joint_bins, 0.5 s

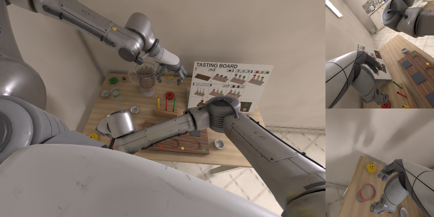R joints 65 -9 -97 106 30 -62 51, 229 325 136, 0 -1 -100, 4 100 -1, 74, tips 11 6 134, 25 96 135, 7 96 135, -11 44 71. L joints 96 74 -108 136 75 -26 16, 505 141 304, 0 0 -100, -32 95 0, 67, tips 12 -9 134, 26 -93 135, 7 -93 135, -11 -43 72. Torso joints 922. Base. Head 21 58. Camera 120 28 725, 49 18 -85, 35 -94 0

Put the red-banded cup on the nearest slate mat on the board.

130 126 129 127 132 132 123 182 128 128 128 128 128 128 128 128 128 128 128 128 128 128 128 128 129 128 127 167 128 128 128 128 128 128 128 128 128 128 128 128 128 128 128 128 128 128
